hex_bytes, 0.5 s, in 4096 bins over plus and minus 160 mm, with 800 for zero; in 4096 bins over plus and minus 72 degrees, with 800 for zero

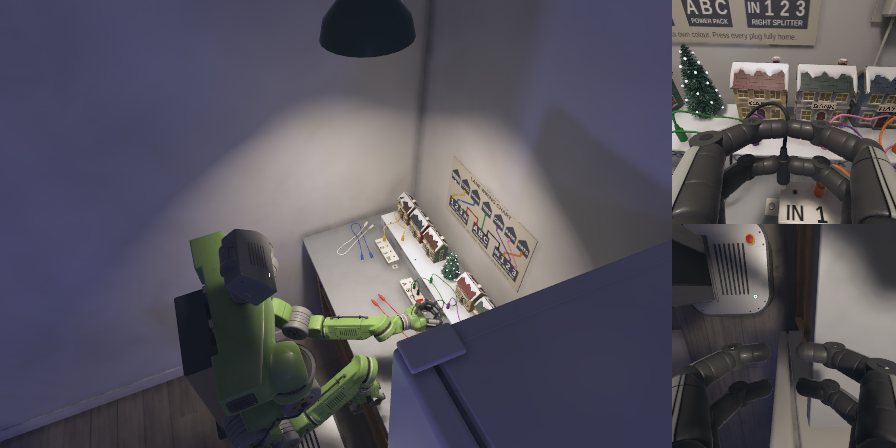R 1 1484 596, 0 100 0, 94 0 35, 20, tips 19 -18 131, 18 18 131, -18 19 131, -18 -19 131. L 295 1384 884, 89 25 38, 39 1 -92, 0, tips 18 7 131, 18 -4 129, -18 -11 129, -18 11 129. Base. Camera 1532, -5 71 70, 100 7 0

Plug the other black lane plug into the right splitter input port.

800800800800800800D6B80080080080080080080080080080080080079888A88D66B88984FFFF800800800800800800800800800800800800800800800
